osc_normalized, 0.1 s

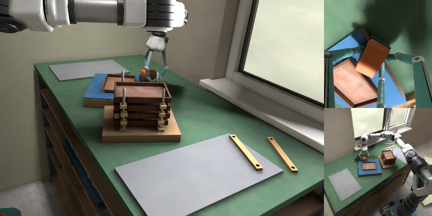R 413 -638 857, 5 10 -99, -92 -39 -9, 37, tips 0 -41 199, 8 15 195, -7 15 194. Base. Camera -738 -484 1290, 88 -17 -44, -15 -99 8

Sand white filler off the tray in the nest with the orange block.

[-0.002, -0.005, -0.006, 0.000, 0.000, 0.000, 0.75, 0.000, 0.000, 0.000, 0.000, 0.000, 0.000, 0.000, 0.000, 0.000, 0.000, 0.000, 0.000]
